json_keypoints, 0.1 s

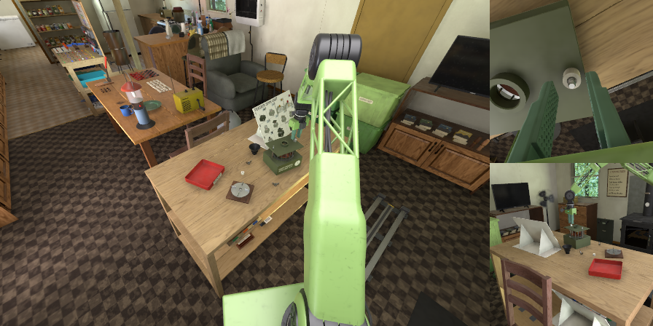R 957 -260 176, 0 0 -100, 34 -94 0, 32. Base. Head -8 43. Camera 21 183 892, 72 -10 -68, -14 -99 0
{"arm": {"points": [957.1, -260.2, 296.3, 948.5, -235.6, 176.3, 966.2, -284.3, 176.3]}, "base": [0.0, 0.0, 0.000], "head": [-0.140, 0.751]}

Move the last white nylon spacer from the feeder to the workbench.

{"arm": {"points": [957.8, -260.3, 280.2, 949.2, -235.8, 160.3, 966.9, -284.4, 160.2]}, "head": [-0.142, 0.751]}
